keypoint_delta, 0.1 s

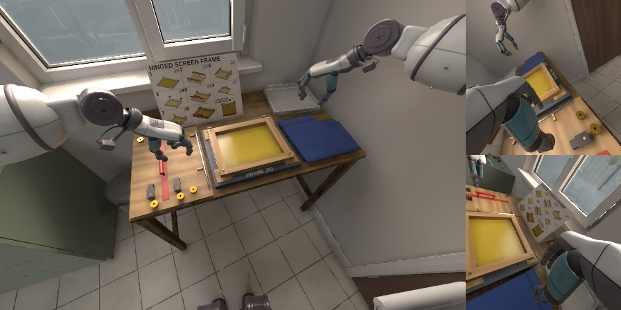R 314 417 590, 0 100 -1, -82 1 57, 50, tips 22 23 153, 30 93 155, 6 93 154. L -198 485 360, 1 100 1, -95 1 -31, 40, tips 21 -17 153, 22 -100 155, 8 -55 93. Base. Head -8 54. Camera 641, 0 80 59, 100 0 0

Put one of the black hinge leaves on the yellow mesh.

R500500500504500498496500503i500500500m500501500 L479544479511499502486500494t500491500i500511500m500500500 B500500500 E500500
